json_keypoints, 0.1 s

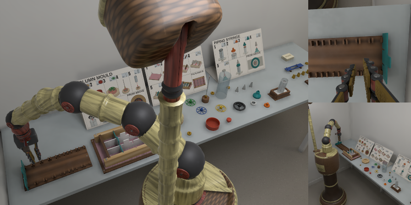R 731 251 143, -1 -1 -100, 43 90 -1, 16. Base. Camera -242 515 1317, 46 -55 -69, -77 -64 0
{"arm": {"points": [731.8, 252.1, 263.4, 723.1, 234.9, 143.6, 738.5, 267.5, 143.3]}, "base": [0.0, 0.0, 0.000]}

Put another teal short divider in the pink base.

{"arm": {"points": [760.4, 306.8, 260.9, 752.5, 290.7, 140.9, 767.8, 323.3, 140.9]}}
